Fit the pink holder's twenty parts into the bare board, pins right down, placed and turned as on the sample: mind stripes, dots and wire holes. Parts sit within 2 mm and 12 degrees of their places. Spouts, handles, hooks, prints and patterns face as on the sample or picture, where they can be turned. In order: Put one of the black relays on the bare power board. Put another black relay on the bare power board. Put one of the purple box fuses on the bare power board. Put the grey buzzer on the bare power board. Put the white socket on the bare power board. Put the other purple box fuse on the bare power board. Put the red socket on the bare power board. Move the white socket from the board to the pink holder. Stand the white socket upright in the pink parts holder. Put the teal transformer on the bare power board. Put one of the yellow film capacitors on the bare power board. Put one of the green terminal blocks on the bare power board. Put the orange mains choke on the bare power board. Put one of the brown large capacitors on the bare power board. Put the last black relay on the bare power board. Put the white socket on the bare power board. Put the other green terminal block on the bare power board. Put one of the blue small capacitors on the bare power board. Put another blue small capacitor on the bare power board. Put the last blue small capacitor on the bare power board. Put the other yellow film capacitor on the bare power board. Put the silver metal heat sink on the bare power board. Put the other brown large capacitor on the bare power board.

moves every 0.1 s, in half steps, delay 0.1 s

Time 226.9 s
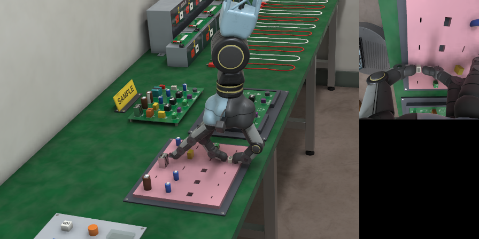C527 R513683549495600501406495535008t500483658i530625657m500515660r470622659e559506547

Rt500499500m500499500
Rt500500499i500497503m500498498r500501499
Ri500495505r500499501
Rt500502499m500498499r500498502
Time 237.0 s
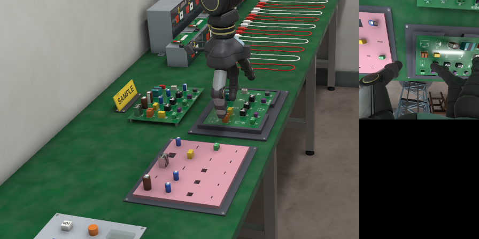C527 R514665591501600502535498594065t500448676i530624657m500536678r470625657e566501549

R477502430498500501500t500510500m500488500
R477502430t500512500m500489500
R477504430t500512500m500495500
R479508429498498501500t500512500m500496500
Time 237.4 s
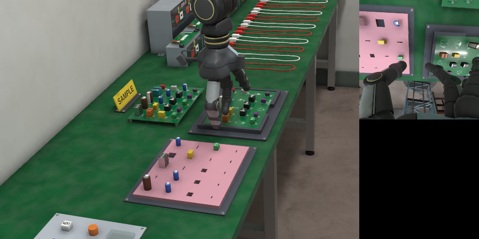C527 R510666576501600501535499594040t500459676i530624657m500523678r470625657e566502541

R483516440t500512500
R487524454498500501500t500512500
R490528470t500501500m500497500
R495526485t500501500i500497503m500496499r500497503
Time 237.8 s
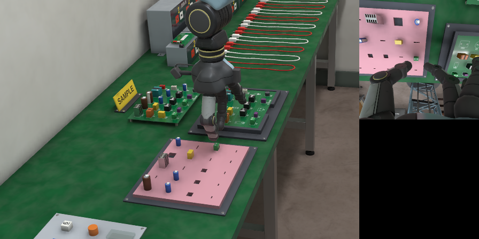C527 R507671566501600500535500594027t500471676i530624657m500521678r470625657e563504536

R499522496t500502500i500501500m500501500r500499500
R500514500t500505500m500502500
R500506500t500505500m500502500r500501499
Rt500501500m500499500
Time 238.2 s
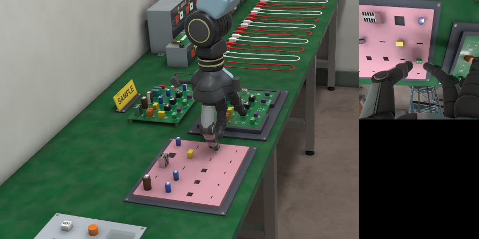C527 R506674565500600500535500594024t500474676i530625657m500521678r470620661e561506537

Rt500501499i500497502m500496499r500502498
Rt500501500i500499500m500499500r500504497
Rt500503499i500498502m500497499r500502498
Rt500502500i500502498m500502500r500504496
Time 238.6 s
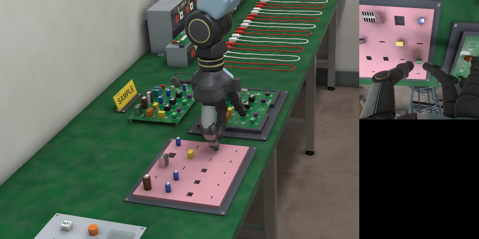C527 R506674565500600500535500594021t500475676i530623658m500519678r470622660e561506537

Ri500501499
Rm500503501
Ri500505496
R498502501i500505496
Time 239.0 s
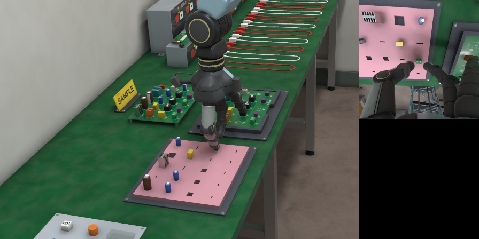C527 R506674565500600500535500594021t500476675i530621661m500521678r470625657e561506537

hold
R498506501498500501500i500502498
R498512501
R498516501
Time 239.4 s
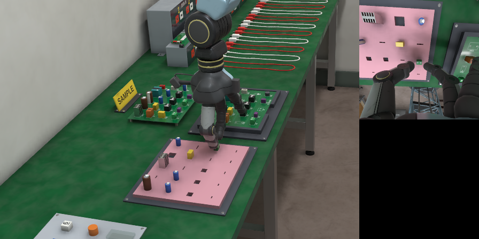C527 R506675565500600499535501594022t500476675i530625657m500521678r470625657e559507538

R497518499
R500514500
R501510502
hold
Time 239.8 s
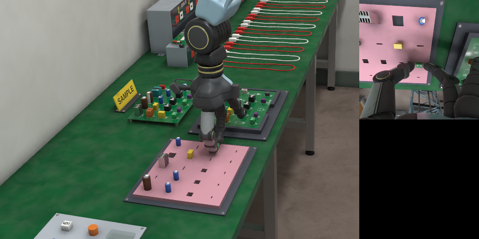C527 R506678565500600499535501594022t500476675i530625657m500521678r470625657e557509539

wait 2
Rt500503500m500496500
Rt500504500m500495500
Rm500495500
Rt500504500m500495500
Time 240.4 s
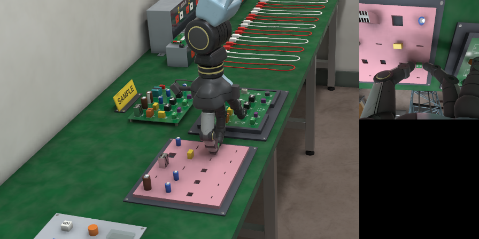C527 R506678565500600499535501594016t500479675i530625657m500518678r470625657e557509539

Rt500504500m500495500
Rt500501500m500498499r500500501
Rt500501499i500495504m500495498r500495504
Ri500493506r500493506
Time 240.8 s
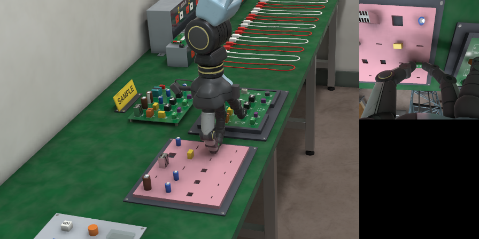C527 R506678565500600499535501594013t500480676i530625657m500516679r470625656e557509539

Rt500504499i500493506m500494498
Ri500492506
Rr500502498
hold
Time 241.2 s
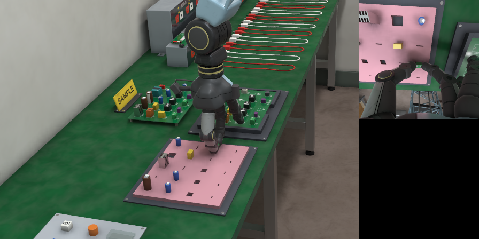C527 R506678565500600499535501594012t500480676i530617663m500516678r470614666e557509539

Rt500503499i500496502r500503498
R500498500
R500494500
R500486500
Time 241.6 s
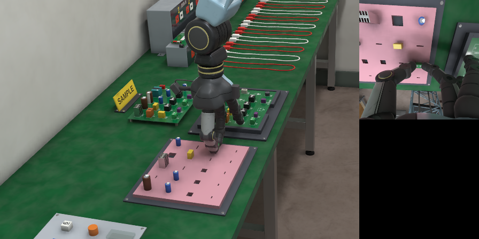C527 R506678565500600499535501594012t500481676i530611667m500516678r470614666e557509539

R500472500
R504462505
R508456510
R517460526
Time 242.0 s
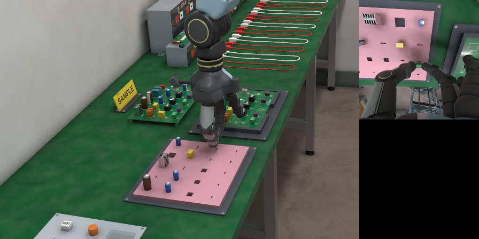C527 R506672566500600499535501594012t500481676i530610667m500516678r470616665e563504538

R531470544500502500500
R545482567
R555492583
R562498591
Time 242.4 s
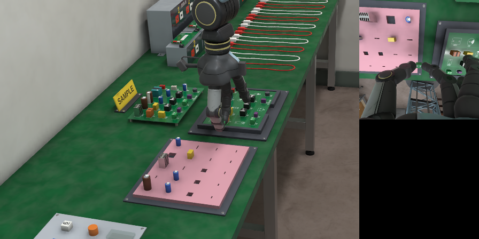C527 R513666577499600499536501593012t500481676i530610667m500516678r470616665e568500546

R564500593
R562500593
R562500591e511494553
R560506588e509498552
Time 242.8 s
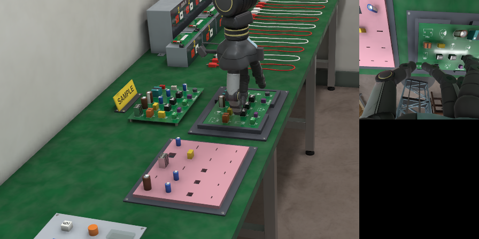C527 R526666596499600499535501593012t500481676i530610667m500516678r470616665e571498558

R555512583e503502554
R545520567500502500500e496508552
R532528546
R519532525
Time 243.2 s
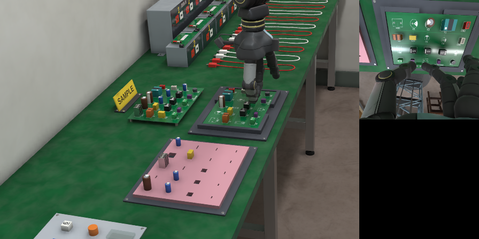C527 R536669612499600498536502593012t500481676i530610667m500516678r470616665e571499570

R508530510
R501524502
R500514500
R500506500
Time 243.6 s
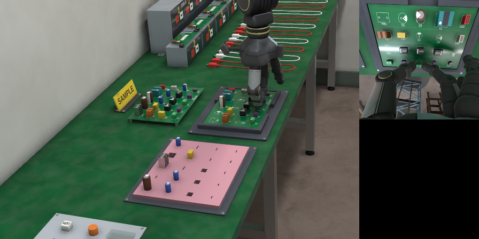C527 R538675614499600499536501593012t500481676i530610667m500516678r470616665e568502573

R500502500
hold
hold
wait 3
R502502499502500499500
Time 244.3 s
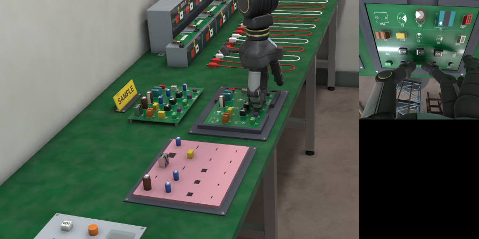C527 R538676614499600499536501593012t500481676i530610667m500516678r470616665e568502573

R502504499
R500506500
R500506500
R500506500
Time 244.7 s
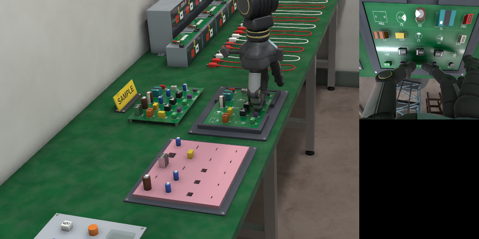C527 R538677614500600500536500593012t500481676i530610667m500516678r470616665e567503573

R500504500
hold
hold
hold
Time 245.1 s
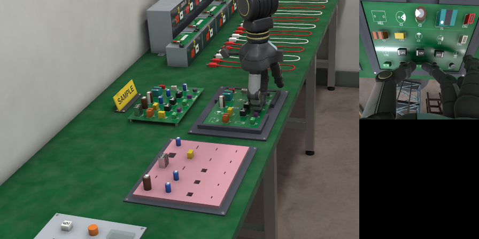C527 R538677614500600500536500593012t500481676i530610667m500516678r470616665e566503574

Rt500502499m500498499
Rt500501500m500499500
Rt500499500m500501500
hold
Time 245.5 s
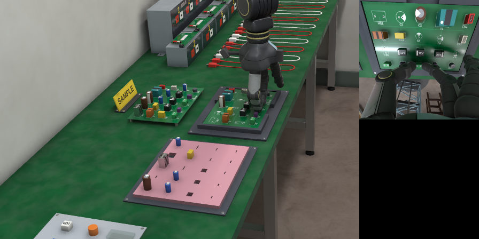C527 R538677614500600500536500593013t500480676i530610667m500517679r470616665e566503574

Rt500498500m500501500
Rt500498500m500501500
Rt500497500m500502500
Rt500498500i500503498m500503500r500502498
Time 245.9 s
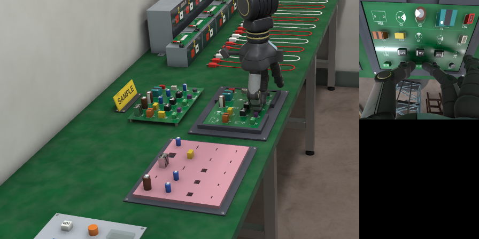C527 R538677614500600500536500593016t500478676i530610667m500518678r470616665e567503574

Rt500499500i500508494r500505496
Ri500509494
Ri500508495
Ri500506496r500505495
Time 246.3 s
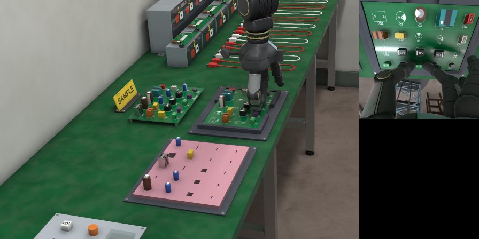C527 R538677614500600500536500593020t500477676i530620661m500520679r470620661e566503574

R500496500i500504496r500505496
R500488500i500503497r500505496
R498476494500498500500
R491466484500496500500r500503497
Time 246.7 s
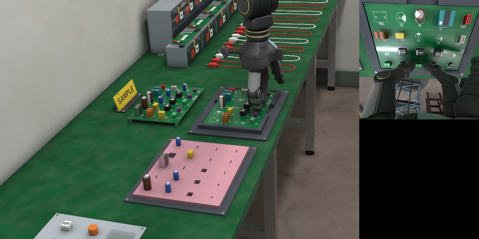C527 R538676614499600500536500593020t500477676i530623658m500520679r470623659e567503573

R477462468500494500500
R462464447502490499500
R449474428502486499500
R439486417502484499500
